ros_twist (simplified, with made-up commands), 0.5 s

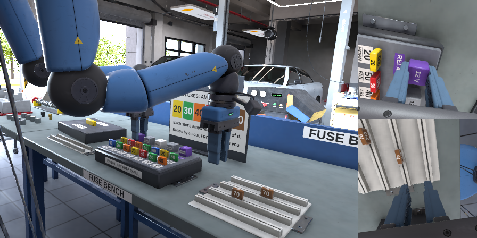R 407 -315 980, 0 0 -100, -100 -3 0, 24. L 506 99 935, 0 0 -100, 100 3 0, 29. Base. Camera -115 -655 1176, 73 66 -18, 68 -73 5

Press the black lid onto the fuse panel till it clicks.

right_twist: {linear: {x: 0.000, y: 0.000, z: 0.000}, angular: {x: 0.00, y: 0.00, z: 0.00}}
right_gripper: {position: 0.024}
left_twist: {linear: {x: 0.000, y: 0.000, z: 0.010}, angular: {x: 0.00, y: 0.00, z: 0.00}}
left_gripper: {position: 0.060}
cmd_vel: {linear: {x: 0.000, y: 0.000}, angular: {z: 0.000}}
